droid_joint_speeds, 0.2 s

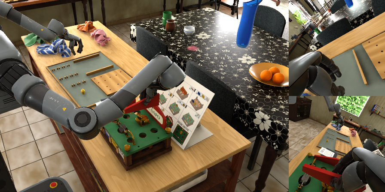R joints 30 67 -5 84 113 -104 -51, 510 -379 269, -22 14 -96, 24 97 8, 4, tips 17 36 124, 24 57 125, 6 57 124, -14 43 56. L joints 92 101 -122 123 40 -39 85, 540 391 175, 0 0 -100, -96 -26 0, 21, tips 17 -28 124, 25 -66 124, 6 -66 125, -13 -41 66. Torso joints 688. Base. Camera -54 -1170 983, 47 66 -58, 81 -58 -1

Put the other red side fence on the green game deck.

[0.22, 0.36, -0.62, -0.59, 0.33, -0.18, -0.95, 1.00, 0.000, 0.000, 0.000, 0.000, 0.000, 0.000, 0.000, 0.000, 0.000, 0.000, 0.000, 0.000, 0.00, 0.00, 0.00, 0.00, 0.01, 0.00, 0.00, 0.78, 0.000, 0.000, 0.000, 0.000, 0.000, 0.000, 0.000, 0.000, 0.000, 0.000, 0.000, 0.000, -0.001, 0.000, 0.000, 0.00]
